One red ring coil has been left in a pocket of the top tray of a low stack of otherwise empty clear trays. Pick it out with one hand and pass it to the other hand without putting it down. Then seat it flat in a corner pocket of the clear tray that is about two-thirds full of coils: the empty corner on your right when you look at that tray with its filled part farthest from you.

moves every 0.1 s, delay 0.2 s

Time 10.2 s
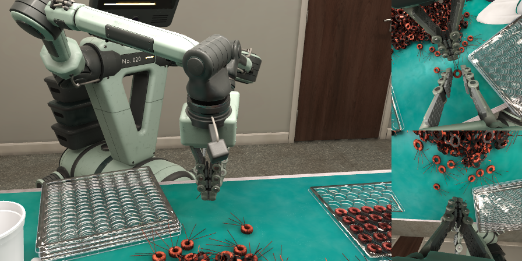C521 R504580386502597524400500509000e431507415 L505580399489588453401494512022e533548507

hold
hold
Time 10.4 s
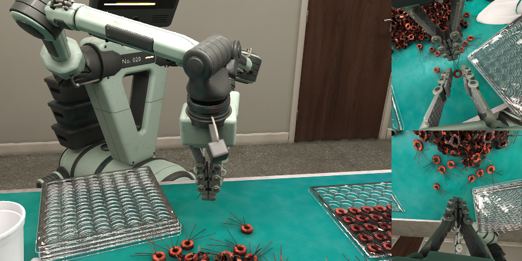C521 R504580386502597524400500509010e431507415 L505580399489588453401494512022e533548507

hold
R500499499500500500506 L501499501
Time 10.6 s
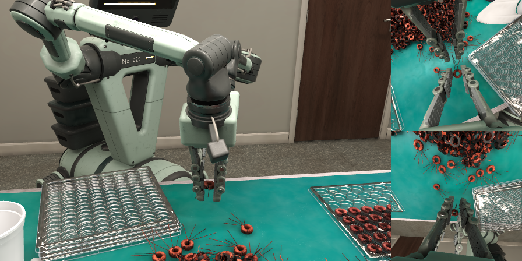C521 R504580386502597524400500509016e431507415 L505580399489588453401494512022e533548507

R499497496 L501499502
R498494492500500500517 L504500505500498500500
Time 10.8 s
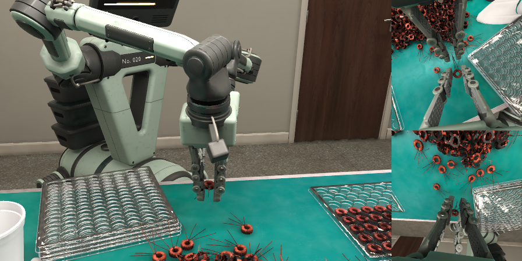C521 R504580386502597524400500509017e431507415 L505580399489588453401494512022e533548507

R496490488499499500500 L510502508500497500500
R491489487496497500522 L520503511500494500500
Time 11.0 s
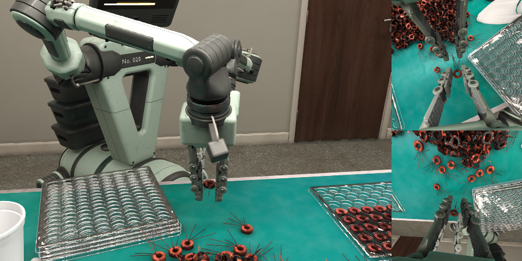C521 R504579385502597524400500509023e431507415 L505580400489588453401494511022e534548508

R483488489492495499500 L531504514500491499500
R476488491489493499513 L539505515499489499500
